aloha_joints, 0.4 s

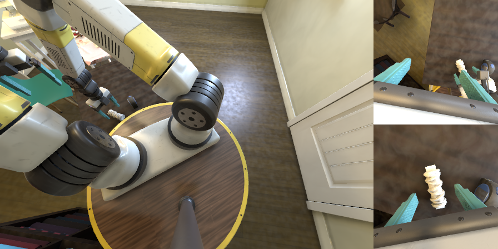R joints -41 58 -3 103 -12 25 12, 478 179 71, 0 0 -100, 62 -79 0, 84. L joints 17 24 -3 104 -10 49 -14, 550 344 290, 0 0 -100, 0 -100 0, 110. Camera -81 -27 708, 38 -21 -90, -47 -88 0
[0.297, 0.425, -0.054, 1.808, -0.169, 0.860, -0.239, 1.00, -0.712, 1.014, -0.048, 1.793, -0.208, 0.440, 0.210, 0.76]

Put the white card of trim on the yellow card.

[0.297, 0.425, -0.054, 1.808, -0.169, 0.860, -0.239, 1.00, -0.707, 1.109, -0.057, 1.759, -0.212, 0.377, 0.214, 0.76]
